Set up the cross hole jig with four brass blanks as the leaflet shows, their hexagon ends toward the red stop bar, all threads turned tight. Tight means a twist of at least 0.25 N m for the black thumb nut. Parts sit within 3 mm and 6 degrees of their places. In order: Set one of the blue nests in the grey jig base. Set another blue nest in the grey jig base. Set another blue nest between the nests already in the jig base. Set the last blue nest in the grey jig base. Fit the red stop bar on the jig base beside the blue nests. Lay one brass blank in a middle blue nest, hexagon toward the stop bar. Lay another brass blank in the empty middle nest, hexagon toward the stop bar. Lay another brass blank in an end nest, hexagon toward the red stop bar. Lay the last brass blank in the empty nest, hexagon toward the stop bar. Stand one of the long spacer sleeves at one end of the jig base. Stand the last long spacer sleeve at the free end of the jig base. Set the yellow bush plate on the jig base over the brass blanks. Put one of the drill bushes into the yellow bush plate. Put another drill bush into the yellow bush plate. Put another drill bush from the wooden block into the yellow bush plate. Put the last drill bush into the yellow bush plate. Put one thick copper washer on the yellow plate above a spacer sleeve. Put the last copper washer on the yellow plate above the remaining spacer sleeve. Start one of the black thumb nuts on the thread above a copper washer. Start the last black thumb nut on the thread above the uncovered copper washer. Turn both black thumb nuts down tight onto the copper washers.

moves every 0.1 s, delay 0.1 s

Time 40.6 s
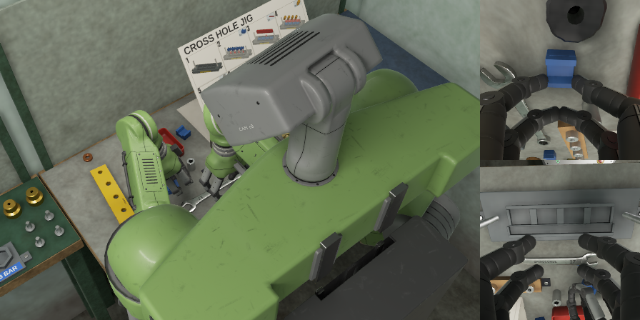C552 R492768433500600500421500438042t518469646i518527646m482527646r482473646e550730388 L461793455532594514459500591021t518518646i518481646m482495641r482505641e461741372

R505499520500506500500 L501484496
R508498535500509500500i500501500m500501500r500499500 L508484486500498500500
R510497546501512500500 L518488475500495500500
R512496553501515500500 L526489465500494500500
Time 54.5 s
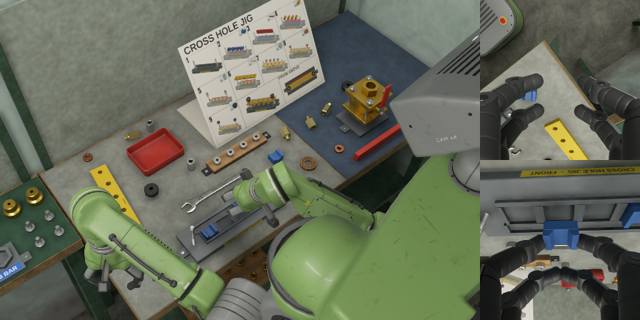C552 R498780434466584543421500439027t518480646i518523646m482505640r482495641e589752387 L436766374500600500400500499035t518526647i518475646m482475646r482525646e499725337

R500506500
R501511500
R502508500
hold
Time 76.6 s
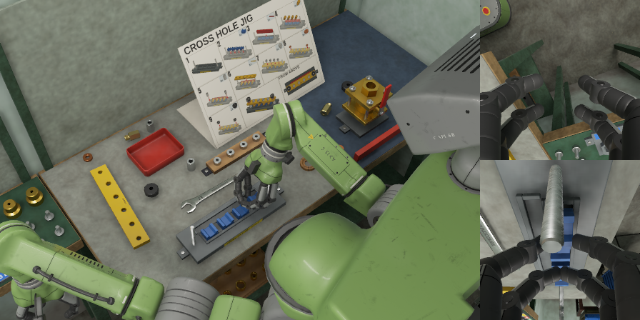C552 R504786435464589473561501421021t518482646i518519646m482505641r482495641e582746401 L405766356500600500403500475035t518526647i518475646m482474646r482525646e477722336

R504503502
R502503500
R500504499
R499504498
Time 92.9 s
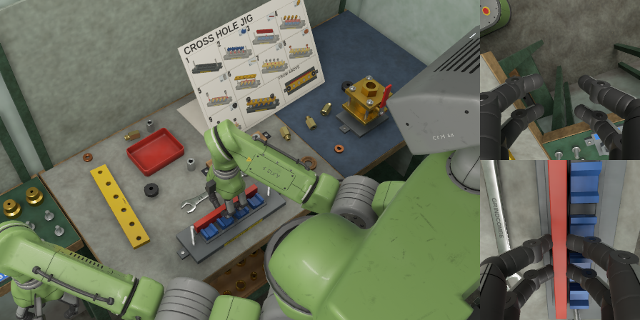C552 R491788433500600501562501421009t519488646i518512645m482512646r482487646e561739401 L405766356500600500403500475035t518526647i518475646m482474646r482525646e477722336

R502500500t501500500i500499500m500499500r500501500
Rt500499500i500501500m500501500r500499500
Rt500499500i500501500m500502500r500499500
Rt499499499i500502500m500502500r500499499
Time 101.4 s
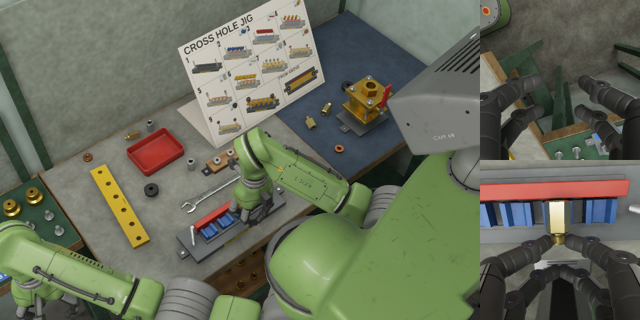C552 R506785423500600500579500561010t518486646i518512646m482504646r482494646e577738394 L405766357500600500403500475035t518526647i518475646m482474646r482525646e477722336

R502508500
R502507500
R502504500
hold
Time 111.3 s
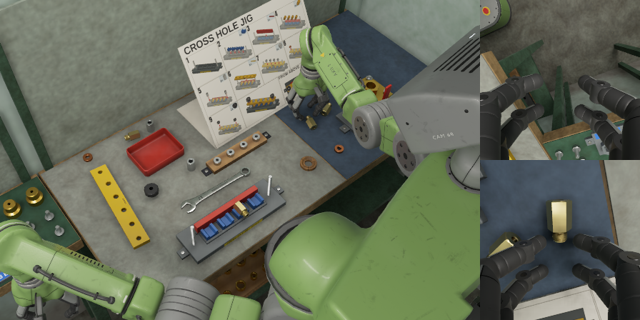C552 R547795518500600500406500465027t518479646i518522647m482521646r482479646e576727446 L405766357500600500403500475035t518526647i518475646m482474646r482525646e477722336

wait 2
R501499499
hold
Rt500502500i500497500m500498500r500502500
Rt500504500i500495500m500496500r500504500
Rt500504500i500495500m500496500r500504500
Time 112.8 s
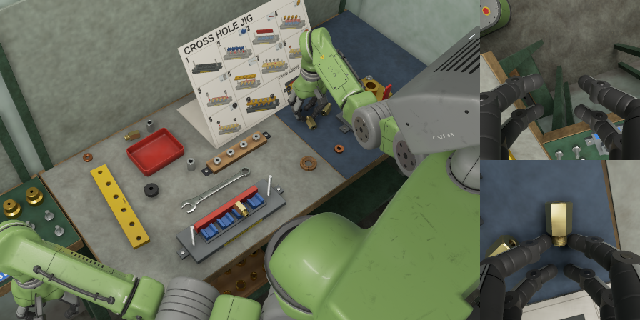C552 R547795518500600500406500465015t518484647i518515646m482510646r482491647e576727446 L405766357500600500403500475035t518526647i518475646m482474646r482525646e477722336

Rm500495500r500505500
Rt500501500i500499500m500499500r500501500
Rt500507498i500491497m500492496r500509496
Rt500513495i500483493m500484491r500516491
Rt500515493i500479490m500480488r500520488
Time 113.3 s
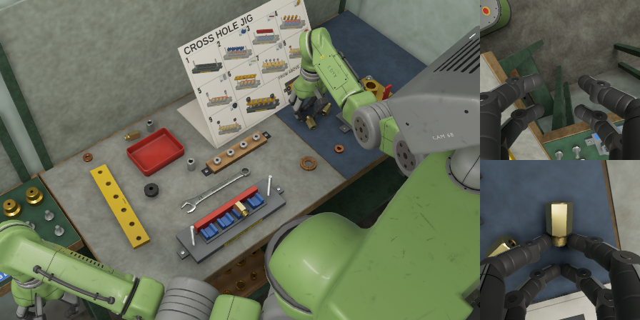C552 R547795518500600500406500465012t518486646i518514646m482506646r482494646e576727446 L405766357500600500403500475035t518526647i518475646m482474646r482525646e477722336

Rm500481490
R501496499t500514494m500481490r500519490
R501493499
R501489499
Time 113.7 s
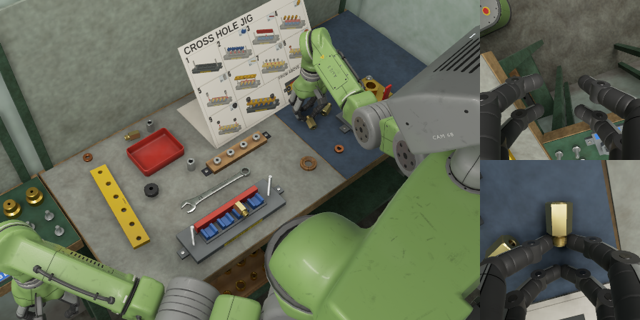C552 R547795518500600500406500465011t518487646i518513646m482506645r482495645e576727446 L405766357500600500403500475035t518526647i518475646m482474646r482525646e477722336

R501486499
R501485499
R499485497500498500500
R489489487500487500500
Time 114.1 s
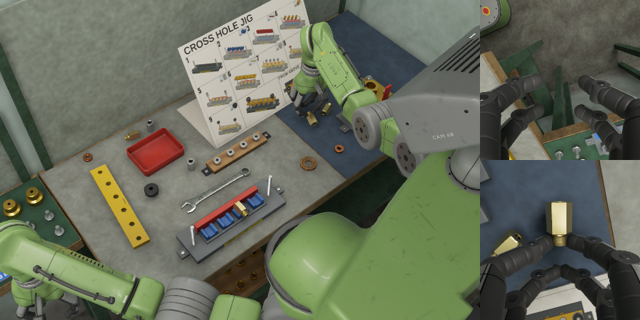C552 R547789518500600500406500465011t518487646i518513646m482505645r482495645e576727446 L405766357500600500403500475035t518526647i518475646m482474646r482525646e477722336

R478493476500474499500
R469494467500463499500
R464494460499456500500
R464494456499453500500
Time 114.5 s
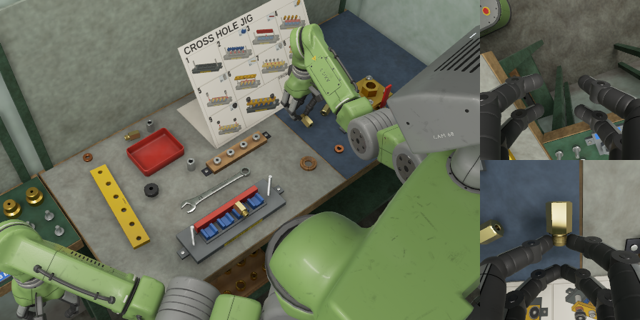C552 R539787510500600501424501435011t518487646i518513646m482505645r482495645e573730440 L405766357500600500403500475035t518526647i518475646m482474646r482525646e477722336

R467494456500453500500
R469494455500453500500
R471494454499453500500
R473494453499452500500
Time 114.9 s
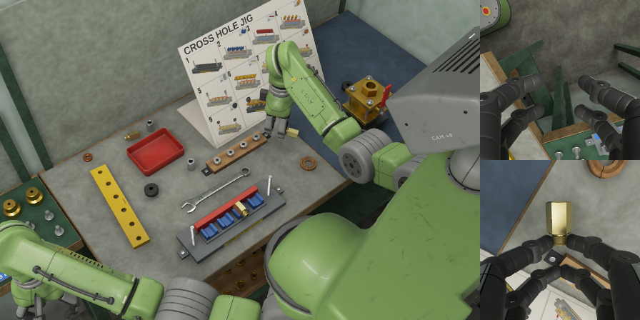C552 R523784491500600501483501401011t518487646i518513646m482505645r482495645e568735428 L405766357500600500403500475035t518526647i518475646m482474646r482525646e477722336

R475494453499453500500
R477494452499453500500
R479495451499453500500
R481495450500453500500
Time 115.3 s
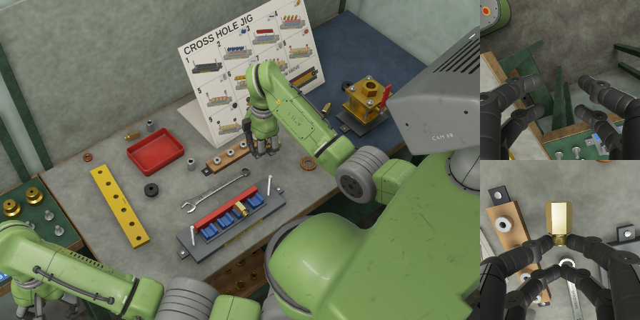C552 R510782468500600501559501419011t518487646i518513646m482505645r482495645e566737415 L405766357500600500403500475035t518526647i518475646m482474646r482525646e477722336

R483494449500453500500
R485494448499452500500
R487494448499453500500
R488495447499453500500
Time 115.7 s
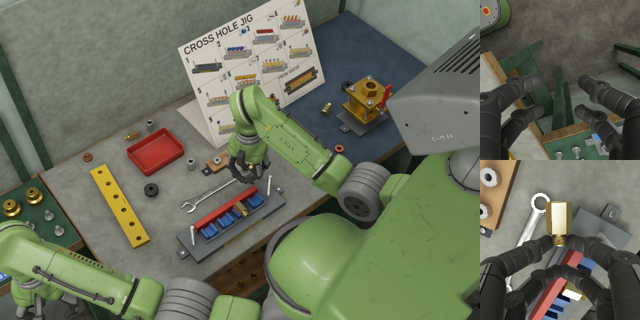C552 R503780448500600501595500468011t518487646i518513646m482505645r482495645e566737407 L405766356500600500403500475035t518526647i518475646m482474646r482525646e477722336

R490496446499454500500
R493500450500457500500
R496505456500463500500
R498508467499472500500
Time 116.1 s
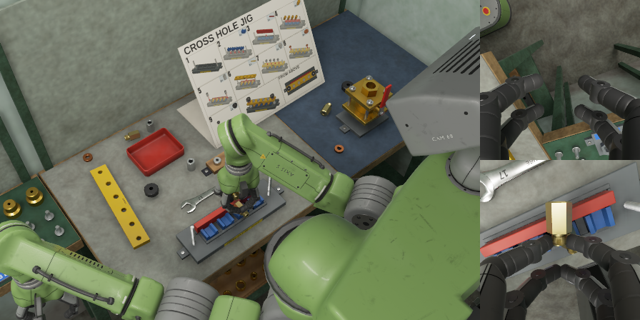C552 R498779423500600501591500541010t518487646i518513646m482505645r482495645e568736396 L405766356500600500403500475035t518526647i518475646m482474646r482525646e477722336

R499507478499482500500
R501505489499491500500
hold
R501499500500500501500
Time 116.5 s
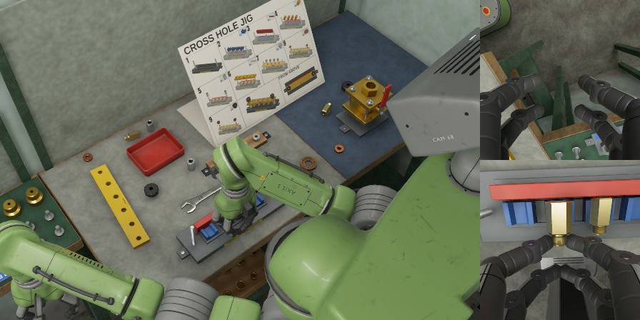C552 R497782415501600500579500561010t518487646i518513646m482505645r482495645e569737394 L405766357500600500403500475035t518526647i518475646m482474646r482525646e477722336

hold
hold
hold
hold
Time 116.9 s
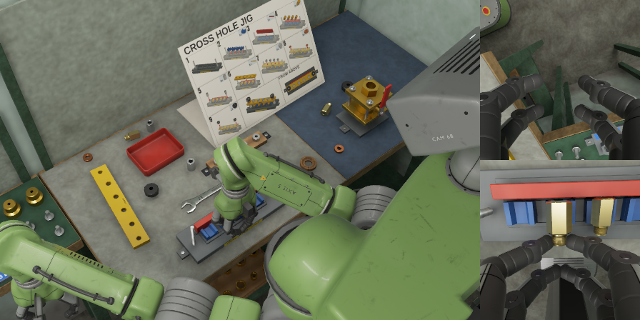C552 R497782415500600500579500562010t518487646i518513646m482505645r482495645e569737394 L405766356500600500403500475035t518526647i518475646m482474646r482525646e477722336

R502499501
hold
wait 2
R501500501
R501501502500499500500
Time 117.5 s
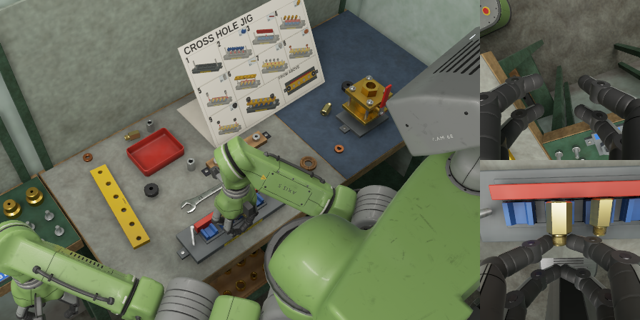C552 R497782416500600500579500561010t518487646i518513646m482505645r482495645e569737394 L405766357500600500403500475035t518526647i518475646m482474646r482525646e477722336

R502504501
R502507500
R501509500
R501509500
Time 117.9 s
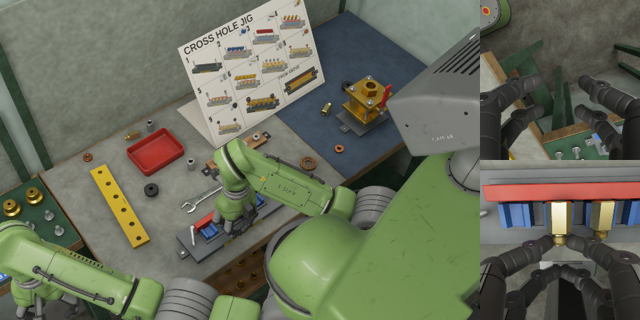C552 R497785416500600500578500562010t518487646i518513646m482505645r482495645e569738394 L405766357500600500403500475035t518526647i518475646m482474646r482525646e477722336

R502509500
R502507500
R501504500
hold
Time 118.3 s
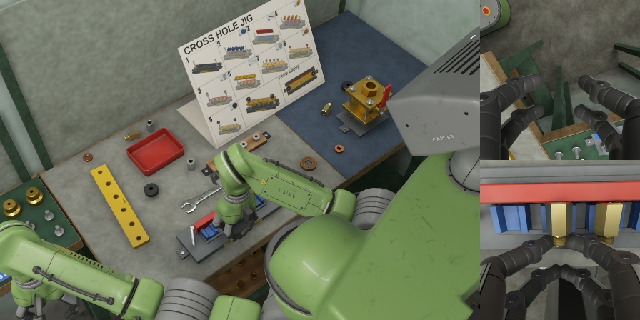C552 R497789416500600500578500562010t518487646i518513646m482505645r482495645e570739394 L405766357500600500403500475035t518526647i518475646m482474646r482525646e477722336

hold
Rt500510496i500484494m500485493r500515493
R502499499t500503499i500494498m500495498r500505498
Rt500499500i500501500m500501500r500499500
Rt500499500i500501500m500501500
Rt500499500i500502500m500501500r500499500
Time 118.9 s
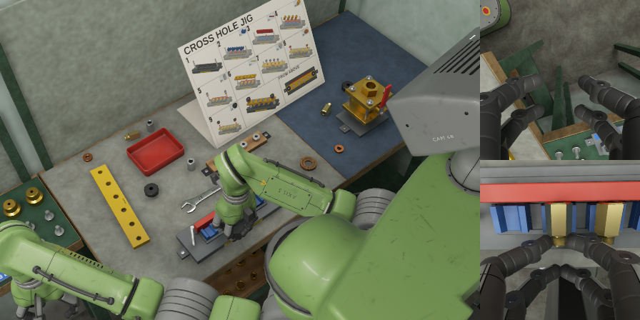C552 R497789416500600500578500562015t518485646i518515646m482508646r482493646e570740394 L405766357500600500403500475035t518526647i518475646m482474646r482525646e477722336

R501499500t500498500i500502500m500502500r500498500
R501494501t500495500i500505500m500506500r500494500
R501488501m500510500r500490500
R501482500t500498500i500503500r500490500
R502479503t500501500i500500501
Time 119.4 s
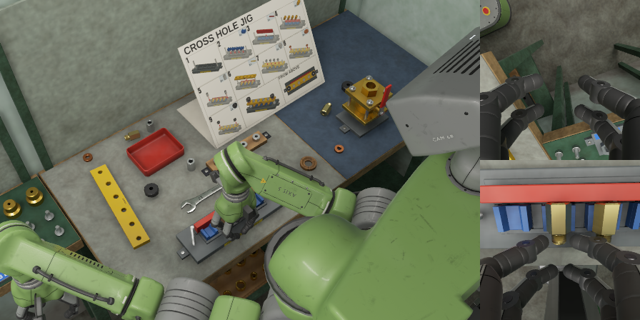C552 R497786416500600500578500562023t518480646i518519646m482513646r482488646e569739394 L405766357500600500403500475035t518526647i518475646m482474646r482525646e477722336

R505482519500499500500i500499500
R509487537500498500500i500499500m500502500
R513489552500497500500r500499501
R517489561500497500500
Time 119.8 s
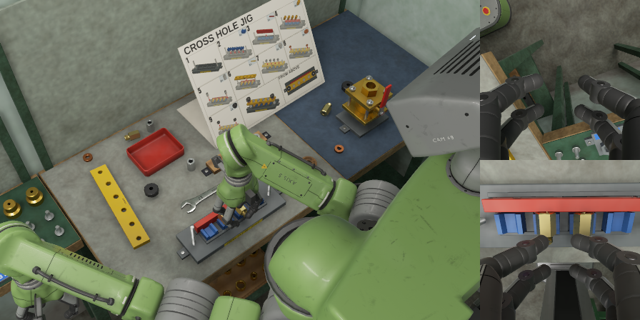C552 R498779424500600500577500563022t518481646i518519646m482518646r482481646e569735397 L405766356500600500403500475035t518526647i518475646m482474646r482525646e477722336

R520491564500497500500
R522495564501496500500m500500501
R525500562501496500500
R528505561501496500500
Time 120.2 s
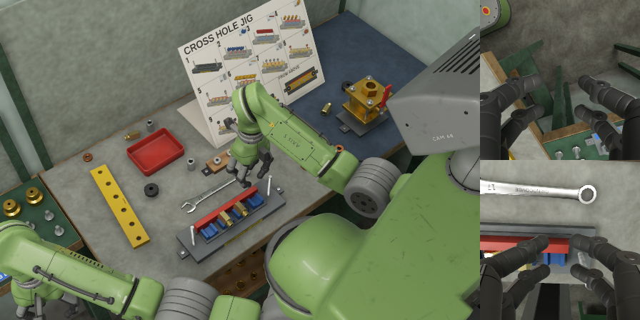C552 R506776451500600499574501567022t518481646i518519646m482519646r482481647e568730408 L405766357500600500403500475035t518526647i518475646m482474646r482525646e477722336

R531507560501496500500
R533507559501496500500
R535507558501497500500
R537507557501497500500
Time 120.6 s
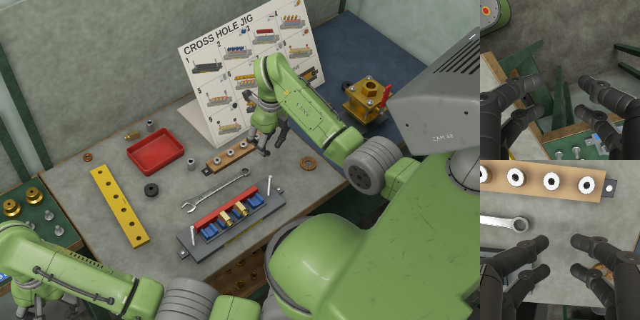C552 R519779477500600499570501571022t518481646i518519646m482519647r482481647e569727420 L405766357500600500403500475035t518526647i518475646m482474646r482525646e477722336

R540507555501496500500
R542507553502496501500
R544507551502496501500
R545507549501497500500
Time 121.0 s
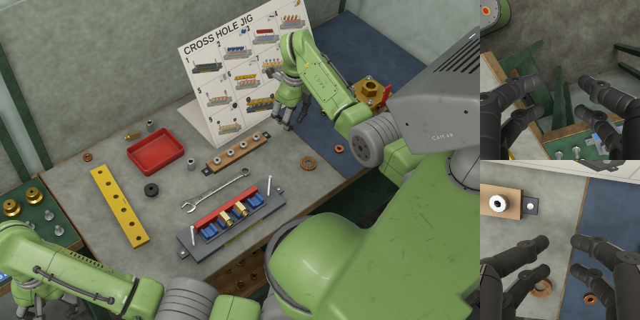C552 R536782501500600499566501575022t518481646i518519646m482519647r482481647e573723434 L405766357500600500403500475035t518526647i518475646m482474646r482525646e477722336

R543508544501497500500
R540508538501497500500
R531508528
R520507518502499500500
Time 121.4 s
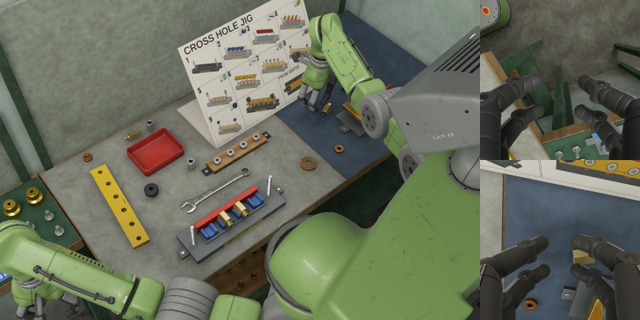C552 R554786520500600499562501578022t518481646i518519646m482519647r482481647e579717448 L405766357500600500403500475035t518526647i518475646m482474646r482525646e477722336

R509504507
R503500500501499500500
hold
hold
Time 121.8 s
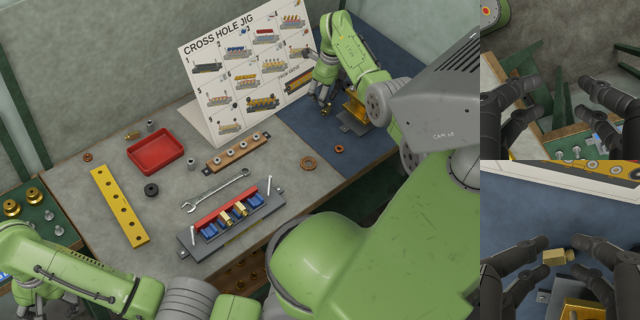C552 R560788525500600500561500579022t518481646i518519646m482519647r482481647e582715451 L405766357500600500403500475035t518526647i518475646m482474646r482525646e477722336

hold
hold
R500500499
R500500498
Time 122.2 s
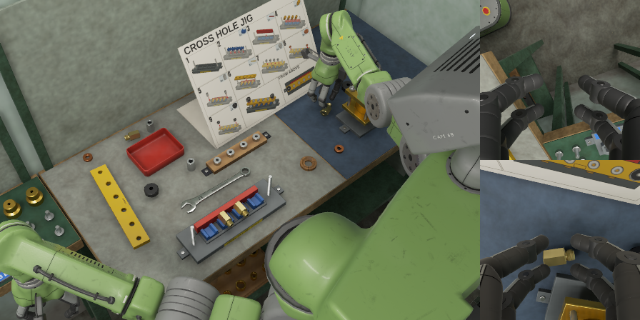C552 R560788525500600500561500579022t518481646i518519646m482519647r482481647e582715451 L405766357500600500403500475035t518526647i518475646m482474646r482525646e477722336

hold
hold
hold
Rt500494500i500505500m500505499r500495499
Rt500489500i500511500m500511499r500489499
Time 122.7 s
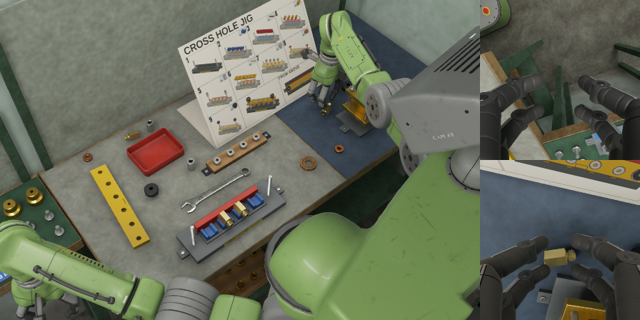C552 R559788525500600500561500579022t518481646i518519646m482519647r482481647e581715451 L405766357500600500403500475035t518526647i518475646m482474646r482525646e477722336

Rt500486500i500514500m500514500r500486500
hold
hold
hold
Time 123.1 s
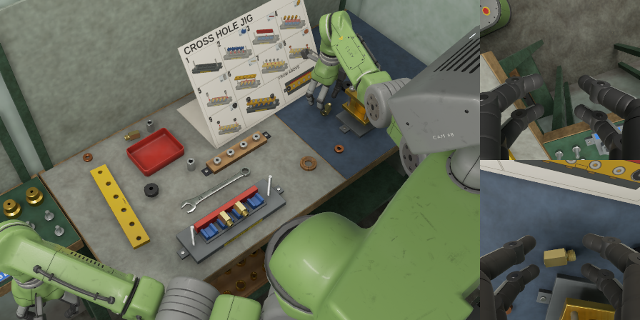C552 R559788525500600500561500579051t518467647i518533647m482533647r482467647e581715451 L405766357500600500403500475035t518526647i518475646m482474646r482525646e477722336

R501502499
R501508499
R501512499
R500513499
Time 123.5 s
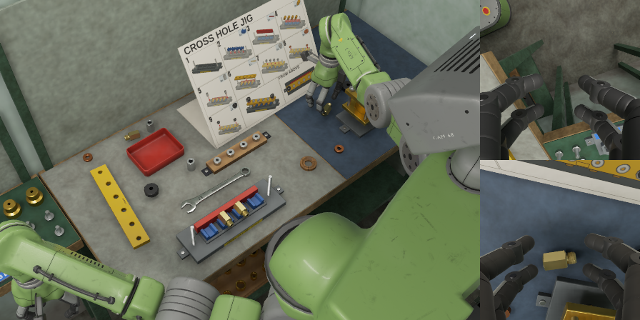C552 R559791525500600500561500579052t518466647i518534646m482533647r482466647e581716452 L405766357500600500403500475035t518526647i518475646m482474646r482525646e477722336

R501512498
R501509498500500500500
R501504499
hold
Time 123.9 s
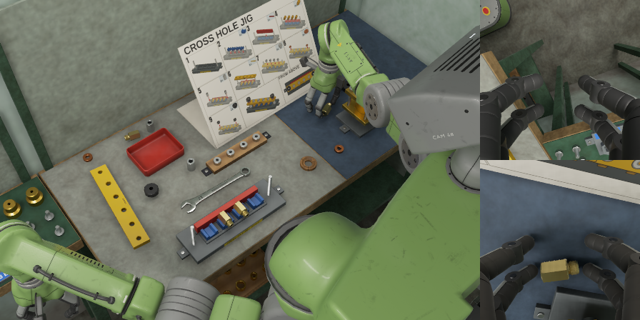C552 R559795525500600500561500579052t518466647i518534646m482533647r482466647e581716452 L405766357500600500403500475035t518526647i518475646m482474646r482525646e477722336

hold
R501499498
hold
hold
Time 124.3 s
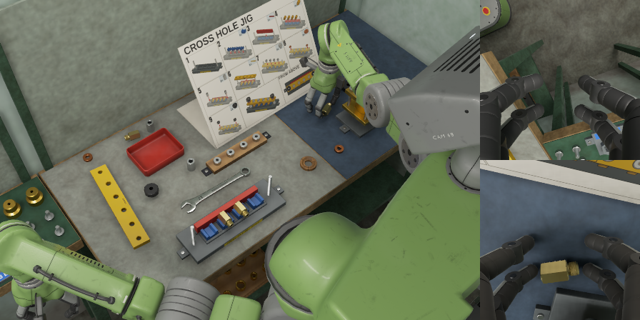C552 R559795525500600500561500579052t518466647i518534646m482533647r482466647e581716452 L405766357500600500403500475035t518526647i518475646m482474646r482525646e477722336

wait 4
Rt500505500i500495500m500495500r500505500
hold
Rt500505500i500495500m500495500r500505500
Rt500505500i500495500m500495500r500505500
Rt500505500i500495500m500495500r500505500
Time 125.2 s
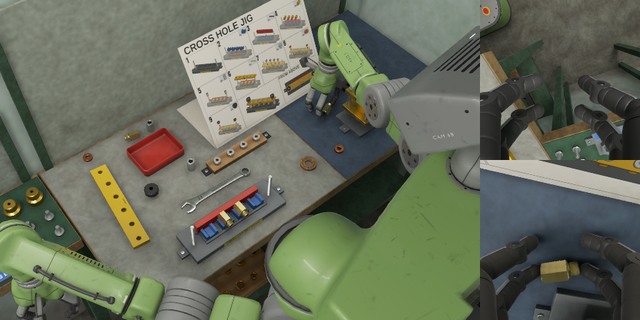C552 R559795525500600500561500579043t518471647i518529647m482529647r482470647e581716452 L405766357500600500403500475035t518526647i518475646m482474646r482525646e477722336

Rt500503499i500496499m500495499r500505499
Rt500504498i500492498m500490497r500510497
Rt500507497i500488496m500484495r500516495
R499499497
